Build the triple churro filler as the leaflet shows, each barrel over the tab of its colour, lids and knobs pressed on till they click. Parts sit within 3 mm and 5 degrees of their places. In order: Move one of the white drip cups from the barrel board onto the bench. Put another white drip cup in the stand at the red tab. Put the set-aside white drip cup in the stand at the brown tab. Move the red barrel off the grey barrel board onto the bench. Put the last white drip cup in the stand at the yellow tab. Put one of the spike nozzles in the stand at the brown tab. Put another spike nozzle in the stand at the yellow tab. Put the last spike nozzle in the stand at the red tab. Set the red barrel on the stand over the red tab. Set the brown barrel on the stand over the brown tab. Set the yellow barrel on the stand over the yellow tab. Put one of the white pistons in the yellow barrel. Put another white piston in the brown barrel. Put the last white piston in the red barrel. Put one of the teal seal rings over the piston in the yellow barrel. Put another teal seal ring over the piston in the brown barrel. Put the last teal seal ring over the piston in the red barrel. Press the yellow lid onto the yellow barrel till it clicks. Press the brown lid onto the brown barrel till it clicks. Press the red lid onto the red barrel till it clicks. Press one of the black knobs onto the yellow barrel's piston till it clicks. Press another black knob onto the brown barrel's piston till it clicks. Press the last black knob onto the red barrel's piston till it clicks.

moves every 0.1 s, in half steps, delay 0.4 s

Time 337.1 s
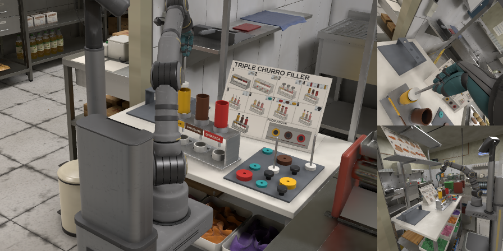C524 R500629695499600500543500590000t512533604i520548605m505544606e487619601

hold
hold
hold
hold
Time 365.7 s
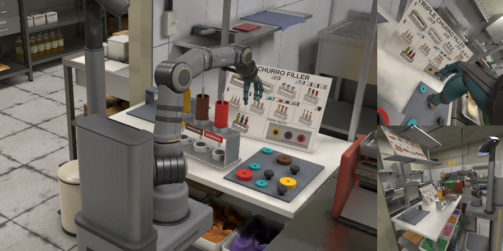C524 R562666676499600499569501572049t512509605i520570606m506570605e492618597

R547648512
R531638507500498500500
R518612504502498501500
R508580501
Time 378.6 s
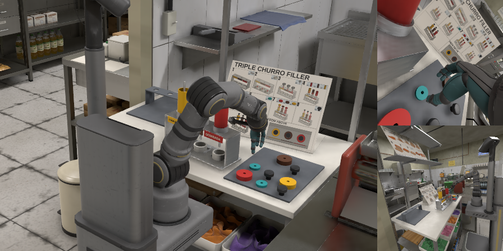C524 R565701650499600500544500590049t513508605i520570606m505570605e516621567

hold
hold
hold
hold
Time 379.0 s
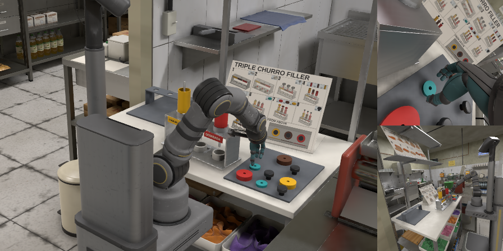C524 R565710650499600500545500589049t513508605i520570606m505570605e519623570

R502512501
R502526501
R502536501
R502536501
hold
R502514501
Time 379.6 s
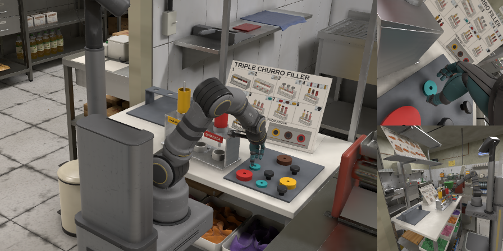C524 R565711650500600500545500589049t513508605i520570606m505570605e519623570

hold
Rt500502500i500498500m500497500
Rt500508500i500492500m500491500
R500500500t500511500i500489500m500488500
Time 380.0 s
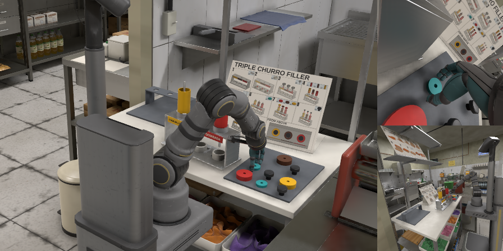C524 R565716650499600500545500589049t513508605i520570606m505570605e521624572

Rt500511500i500488500m500488500
R500500500500500500500t500504500i500494500m500494500
R500502500t500502499i500498499m500499499
Rt501507498i499497498m500497498
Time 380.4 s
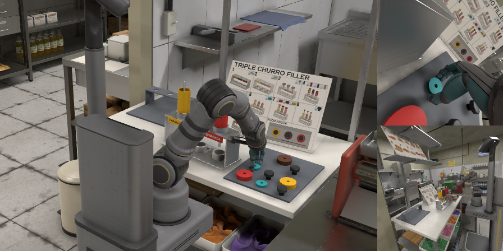C524 R565717650500600500545500589041t513512605i520566606m505566606e522624572

Rt501508498i499497499
Rt501509498m500496499
Rt501508499i500496500
hold
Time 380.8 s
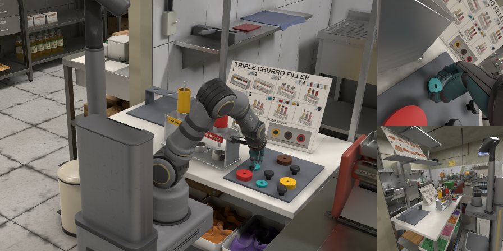C524 R565717650500600500545500589033t512515605i520560606m505561606e522624572

hold
hold
hold
hold
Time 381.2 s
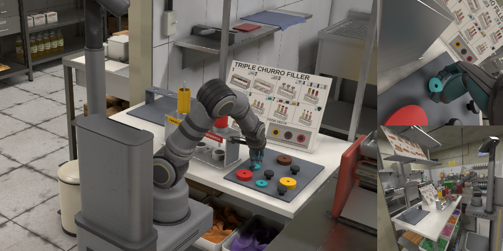C524 R565717650500600500545500589032t512516604i520560605m506560605e522624572

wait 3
R500484500
R499464502
R499428502
R497396503
R492370506
R486356510
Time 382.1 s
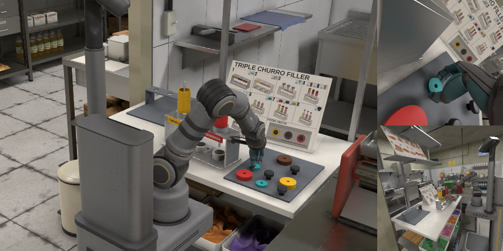C524 R565716650500600500545500589032t512515604i520560606m506560605e522624572

R478352515
R470352519
R462354524
R453358530
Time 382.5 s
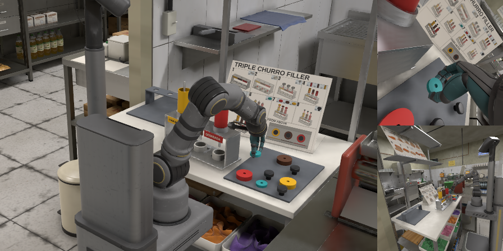C524 R565701650500600500545500589032t512516604i520560606m506560605e516621568

R444362537
R433368544
R425376550e481492517
R415386554e482492526
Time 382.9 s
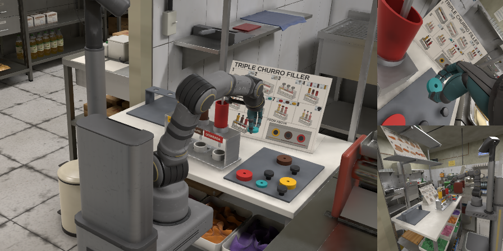C524 R560679653500600500545500589032t513516604i521560606m506560605e507619565

R406398562e482492534
R398408565
R391420572
R386434574
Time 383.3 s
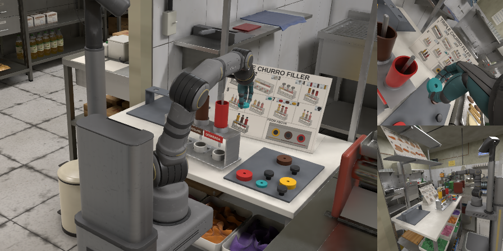C524 R550659660500600500545500589032t513516604i521560606m506560605e503617566

R389460573
R397488567
R420518552
R447538536
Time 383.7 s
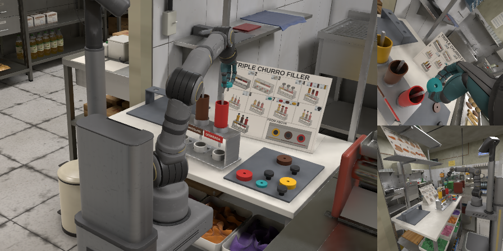C524 R535645669500600500545500589032t513516604i521560606m506560605e500616572

R472546520
R487542508t502508499i499496499
R497532503t502507499m500497499
R500522500t502505500i499497500m500498500
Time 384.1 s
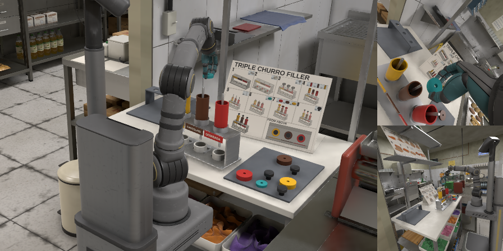C524 R520643679500600500545500589032t513516604i521560606m506560605e495615580

hold
R502506501t500506499i499497499
hold
hold
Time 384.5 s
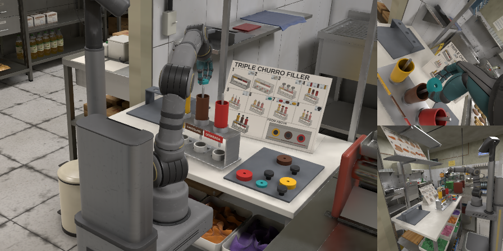C524 R517649681500600500545500589032t514515604i520560606m506560605e494615580

hold
hold
hold
hold
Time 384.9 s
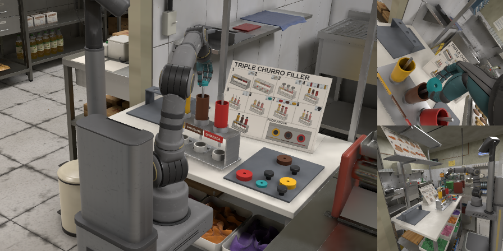C524 R517650681500600500545500589033t514515604i520561605m506560606e494615580

Rt499507499
Rm500497499
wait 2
R503510499501500498500t501507499
R503522499
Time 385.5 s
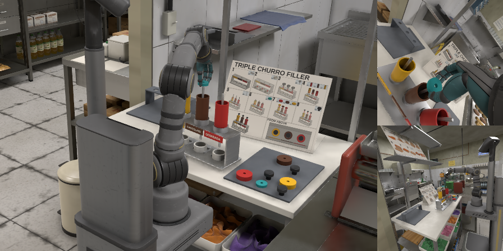C524 R517650681500600500545500589032t513516604i520561605m506561606e494615580

R503538499
R503548499
R503550499
R501544498
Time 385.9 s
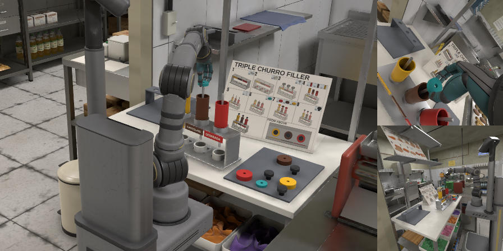C524 R517651681500600500545500589032t513516604i520561605m506561605e494615580

R501530498
hold
hold
hold
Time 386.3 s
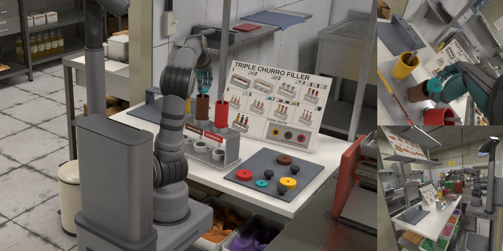C524 R517657680501600500545499589032t513516604i520561605m506561605e495615578

hold
R502500501t500505500i500497500
Rt500502500i500499500m500499500
R502502501t500499500i500501500m500501500
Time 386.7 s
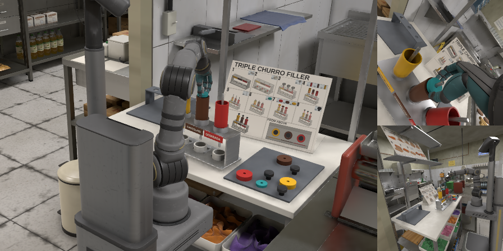C524 R517660680501600500545499589032t513516604i520561605m506561605e495615578

Rt500499500i500502500m500502500
Rt500498500i500502500m500502500
Rt500498500i500503500m500503500
Rt500495500i500506500m500507500
Rt500495500i500507500m500507500
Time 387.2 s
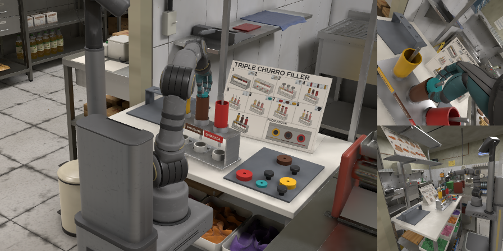C524 R517660680501600500545499589034t513515605i520561605m506561606e495615578

hold
hold
hold
hold
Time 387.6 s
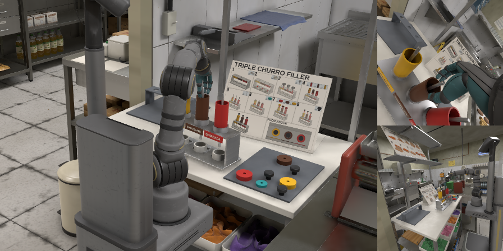C524 R517661680501600500545499589040t513512605i520565605m506565606e495615578

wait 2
R502496501
R502484501
R503464499
R505432498500502500500
R509408493500508500500
